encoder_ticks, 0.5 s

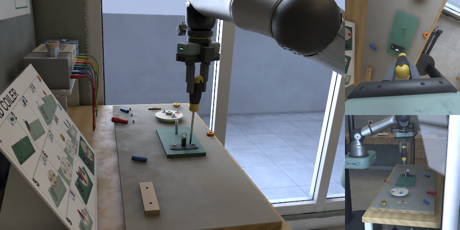R joints -17 68 -96 100 67 92 161, 453 -289 206, 0 0 -100, -92 -40 0, 32. Torso joints 463. Base. Camera 702 558 429, -20 -92 -32, -98 20 3
1858,2818,950,3185,2812,3099,3884,32,463,0,0,2048

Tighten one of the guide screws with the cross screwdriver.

1851,2755,996,3181,2755,3048,3456,23,462,0,0,2048
